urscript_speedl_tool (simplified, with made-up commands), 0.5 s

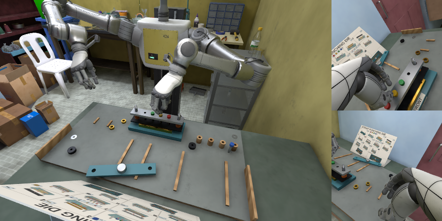R -328 365 644, 33 94 -9, -11 -6 -99, 31, tips 15 27 134, 26 75 135, 7 74 136, -11 43 71. L -10 389 495, -1 100 0, 65 0 76, 10, tips 17 -41 132, 25 -69 134, 7 -66 133, -11 -44 63. Base. Camera 517, 1 63 78, 100 -2 0

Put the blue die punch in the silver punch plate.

right: speedl(in_tool([0.000, 0.000, 0.000, 0.00, 0.00, 0.00]), a=5)
right: rq_move(179)
right: set_thumb([0.000, 0.000, 0.000])
right: set_index([0.000, 0.000, 0.000])
right: set_middle([0.000, 0.000, 0.000])
right: set_ring([0.000, 0.000, 0.000])
left: speedl(in_tool([-0.163, 0.045, -0.029, -0.02, -0.01, -0.26]), a=5)
left: rq_move(198)
left: set_thumb([-0.001, 0.011, 0.002])
left: set_index([0.000, -0.002, 0.002])
left: set_middle([0.000, -0.006, 0.002])
left: set_ring([0.000, 0.001, 0.010])
set_base([0.000, 0.000, 0.000])
